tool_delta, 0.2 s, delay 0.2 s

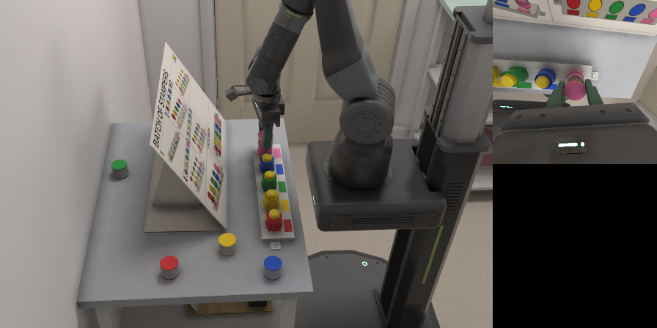R 52 941 1183, 0 100 0, -21 0 98, 39. Base. Camera 1013, 0 66 75, 100 0 0

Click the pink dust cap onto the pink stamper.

R500500511500500521490 B500500500
